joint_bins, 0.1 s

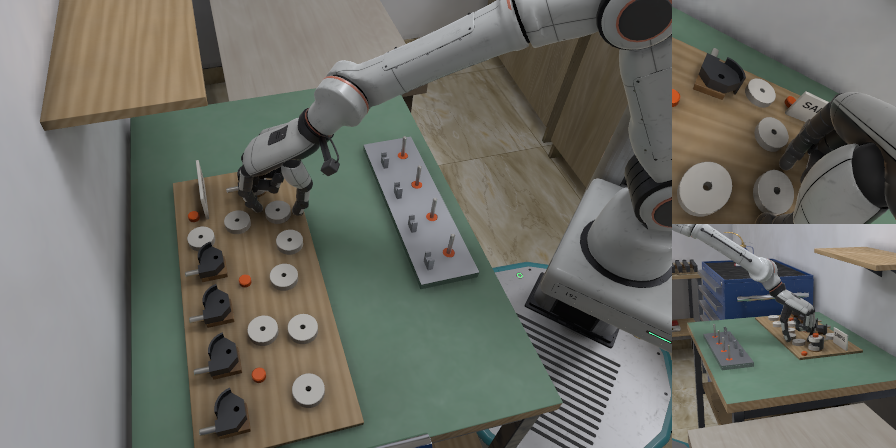R joints 66 23 99 -2 24 -13, 361 -602 36, -1 0 -100, 46 -89 -1, 35, tips 22 27 177, 22 106 178, 8 61 106, -14 57 94, -30 55 85. Torso joints 384. Base. Camera 889 -112 827, -53 -36 -77, -55 84 -1

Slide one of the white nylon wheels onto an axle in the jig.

128 128 129 128 127 129 65 128 128 128 128 128 128 128 128 128 128 128 128 128 128 128 128 128 128 128
